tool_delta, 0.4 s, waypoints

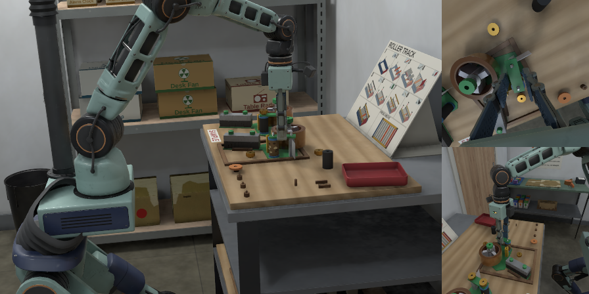R 142 517 1727, 1 100 0, -13 0 -99, 32. Base. Camera 614, -2 31 95, 100 5 0

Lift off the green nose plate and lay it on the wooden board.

R500500500500500500484 B500500500
